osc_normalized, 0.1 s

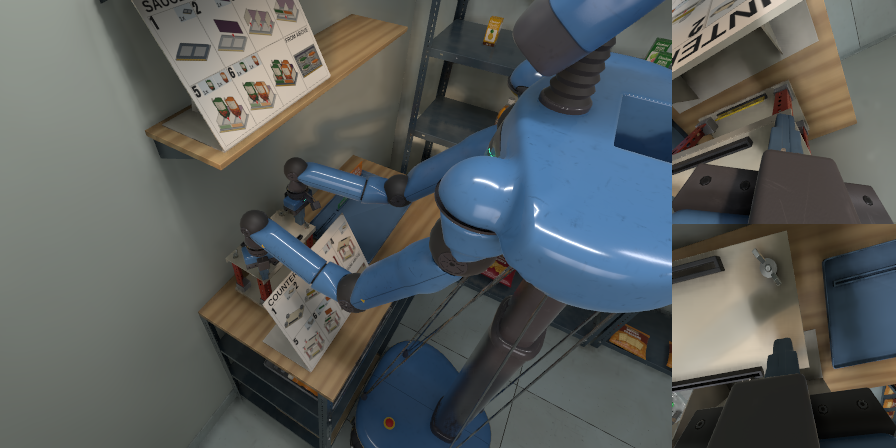R 623 -30 1034, 0 0 -100, -6 -100 0, 0. L 582 213 1033, 0 0 -100, 60 80 0, 0. Base. Camera 54 691 1984, 35 -59 -73, -85 -53 2

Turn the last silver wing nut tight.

[-0.032, -0.048, -0.001, 0.000, 0.000, 0.000, 1.00, 0.052, 0.026, 0.001, -0.004, 0.001, -0.002, 1.00, 0.000, 0.000, 0.000]
